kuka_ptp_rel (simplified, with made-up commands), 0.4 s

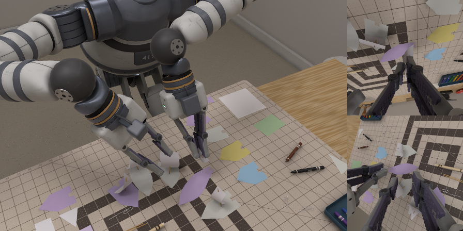R joints 129 55 95 99 109 72 27, 499 -167 128, 25 48 -84, 35 -85 -39, 30. L joints 147 -6 71 80 -83 -76 77, 493 -68 92, 44 8 -90, 7 99 12, 5. Torso joints 348. Camera 864 -328 627, -63 34 -69, 47 88 0

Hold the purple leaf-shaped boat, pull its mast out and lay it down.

R: PTP_REL {A1 0.14, A2 0.26, A3 0.02, A4 0.60, A5 -0.15, A6 -0.14, A7 0.45}
L: PTP_REL {A1 0.92, A2 -0.06, A3 -0.18, A4 4.94, A5 -2.28, A6 -0.74, A7 -10.25}
L: GRIP(0.0)
